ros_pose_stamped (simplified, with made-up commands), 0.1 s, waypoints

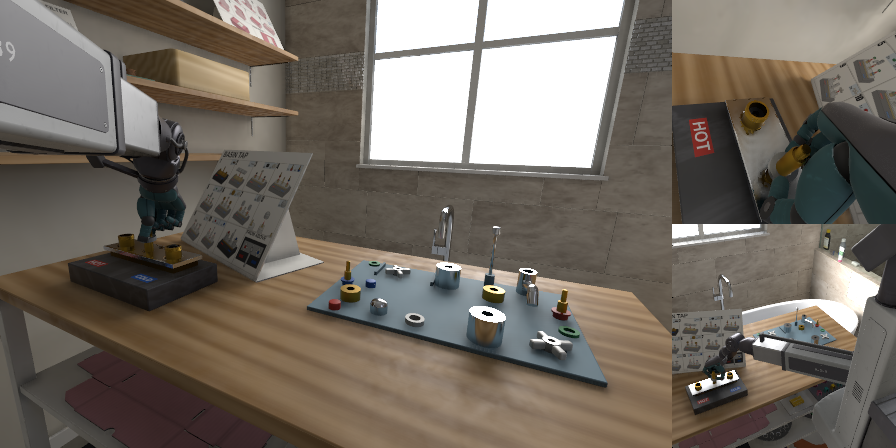R 506 503 82, -20 6 -98, 67 74 -9, 7, tips 17 29 104, 18 67 105, 7 33 78, -8 30 70, -18 31 63. Base. Camera 172 -153 273, 83 52 -22, 54 -84 3
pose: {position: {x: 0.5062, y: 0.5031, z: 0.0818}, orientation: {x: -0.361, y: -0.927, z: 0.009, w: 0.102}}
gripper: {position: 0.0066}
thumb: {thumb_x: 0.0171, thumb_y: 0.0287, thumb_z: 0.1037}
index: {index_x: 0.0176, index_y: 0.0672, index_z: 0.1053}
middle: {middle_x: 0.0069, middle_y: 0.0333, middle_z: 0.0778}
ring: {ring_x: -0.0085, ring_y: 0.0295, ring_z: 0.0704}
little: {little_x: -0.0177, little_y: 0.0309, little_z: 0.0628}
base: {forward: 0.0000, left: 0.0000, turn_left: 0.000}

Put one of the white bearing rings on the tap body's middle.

pose: {position: {x: 0.5052, y: 0.5027, z: 0.0683}, orientation: {x: -0.361, y: -0.927, z: 0.006, w: 0.101}}
gripper: {position: 0.0000}
thumb: {thumb_x: 0.0173, thumb_y: 0.0308, thumb_z: 0.1032}
index: {index_x: 0.0185, index_y: 0.0612, index_z: 0.1033}
middle: {middle_x: 0.0069, middle_y: 0.0333, middle_z: 0.0758}
ring: {ring_x: -0.0086, ring_y: 0.0295, ring_z: 0.0675}
little: {little_x: -0.0167, little_y: 0.0309, little_z: 0.0618}
base: {forward: -0.0002, left: -0.0001, turn_left: 0.000}
